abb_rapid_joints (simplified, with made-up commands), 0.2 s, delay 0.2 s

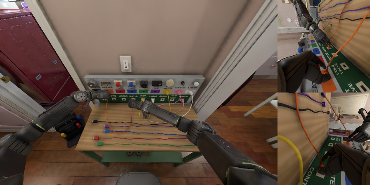R joints 46 17 -72 75 26 -25 -36, 605 46 862, 77 -1 -64, 1 100 0, 9, tips 13 24 105, 13 54 106, 5 37 61, -8 34 55, -18 33 50. L joints 37 53 -45 92 88 -35 -95, 606 236 959, 77 0 -64, 1 100 0, 9, tips 13 -24 105, 13 -54 106, 5 -36 62, -8 -34 54, -18 -33 49. Torso joints 789. Base. Head 0 45. Camera 135 1 1462, 71 0 -71, 0 -100 0
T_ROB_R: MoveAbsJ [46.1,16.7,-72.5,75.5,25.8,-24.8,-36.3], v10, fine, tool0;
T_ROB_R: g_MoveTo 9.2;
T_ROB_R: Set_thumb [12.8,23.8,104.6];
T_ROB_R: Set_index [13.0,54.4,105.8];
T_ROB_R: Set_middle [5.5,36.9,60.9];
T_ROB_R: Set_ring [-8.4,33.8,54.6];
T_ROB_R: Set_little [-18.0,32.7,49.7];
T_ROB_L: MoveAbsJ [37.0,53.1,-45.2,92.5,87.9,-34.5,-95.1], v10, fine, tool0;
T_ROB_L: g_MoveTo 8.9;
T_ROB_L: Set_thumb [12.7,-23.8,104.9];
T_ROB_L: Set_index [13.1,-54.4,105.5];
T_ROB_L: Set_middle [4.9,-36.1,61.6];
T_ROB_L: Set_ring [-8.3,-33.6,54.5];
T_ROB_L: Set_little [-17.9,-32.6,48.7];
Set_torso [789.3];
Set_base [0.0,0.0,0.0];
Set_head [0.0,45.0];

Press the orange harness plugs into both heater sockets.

T_ROB_R: MoveAbsJ [46.7,16.5,-72.8,74.8,26.4,-24.6,-36.5], v20, fine, tool0;
T_ROB_R: g_MoveTo 0.0;
T_ROB_R: Set_thumb [12.9,32.2,104.6];
T_ROB_R: Set_index [14.1,45.8,105.7];
T_ROB_R: Set_middle [5.5,37.1,62.2];
T_ROB_R: Set_ring [-8.5,33.4,55.8];
T_ROB_R: Set_little [-17.8,32.4,50.3];
T_ROB_L: MoveAbsJ [37.4,52.5,-45.2,91.6,88.2,-34.9,-95.6], v20, fine, tool0;
T_ROB_L: g_MoveTo 0.0;
T_ROB_L: Set_thumb [12.6,-33.2,104.9];
T_ROB_L: Set_index [13.6,-46.0,105.5];
T_ROB_L: Set_middle [5.2,-36.3,61.3];
T_ROB_L: Set_ring [-8.4,-33.5,55.5];
T_ROB_L: Set_little [-17.7,-32.7,49.9];
Set_base [0.2,0.0,0.0];
Set_head [0.1,45.1];
